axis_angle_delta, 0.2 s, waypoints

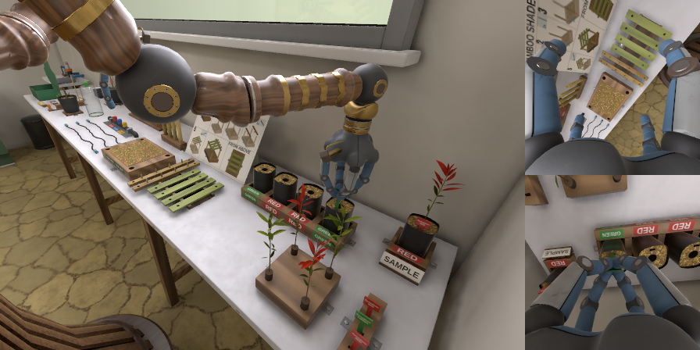R 714 -435 172, -1 1 -100, 79 62 0, 3, tips 0 -11 178, 12 -1 178, 0 11 178, -12 1 178. L 519 203 367, 32 -3 -95, -31 -95 -8, 195, tips 0 110 179, 110 0 179, 0 -110 179, -110 0 179. Base. Camera 157 -636 561, 64 56 -53, 67 -74 2

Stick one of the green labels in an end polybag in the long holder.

right position: 0.0 0.0 -0.5; gripper: 0.0; thumb: 0.0 1.2 -0.7; index: -1.6 0.1 -1.0; middle: 0.3 -1.6 -1.0; ring: 1.5 -0.6 -0.9
left position: 0.0 0.0 0.0
base: 0.0 0.0 0.0
